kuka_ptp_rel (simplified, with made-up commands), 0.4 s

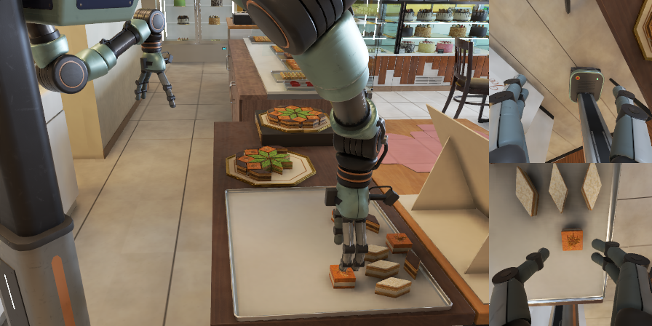R joints -44 66 95 62 -48 147, 229 -531 76, 0 0 -100, -77 -63 0, 64, tips 0 -41 145, 12 40 146, -12 40 146. L joints 7 -4 108 -5 -115 89, 437 220 202, 0 0 -100, 0 -100 0, 126, tips 0 75 145, 12 -74 147, -12 -74 147. Torso joints 945. Base. Camera -404 -768 546, 73 55 -41, 60 -80 1

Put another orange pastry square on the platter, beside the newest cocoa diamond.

R: PTP_REL {A1 -0.04, A2 0.07, A3 0.29, A4 -0.26, A5 -0.12, A6 0.41}
R: GRIP(64.6)
L: PTP_REL {A1 0.06, A2 0.35, A3 -0.14, A4 0.47, A5 0.05, A6 0.16}
